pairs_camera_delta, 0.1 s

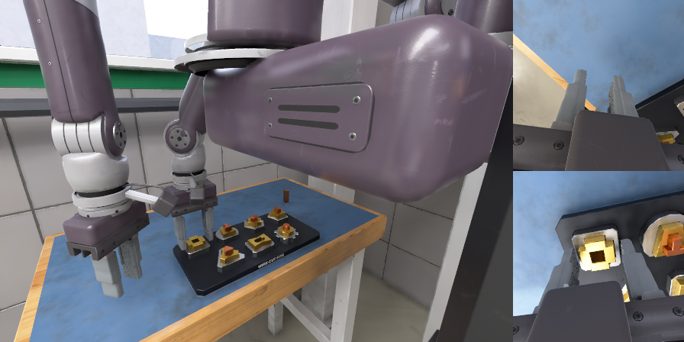R -134 146 512, 1 96 29, 83 -17 53, 50. L -208 168 364, 1 96 30, 26 -29 92, 28. Base. Camera 1134, -1 -96 -29

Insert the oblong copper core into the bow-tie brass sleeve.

R: position x=+17 y=-23 z=+6 rotation rx=+0.0 ry=+1.8 rz=+0.5 | L: position x=+3 y=-10 z=+32 rotation rx=-0.7 ry=+3.0 rz=+1.1 | base forward=+0 left=+0 turn_left=+0.0
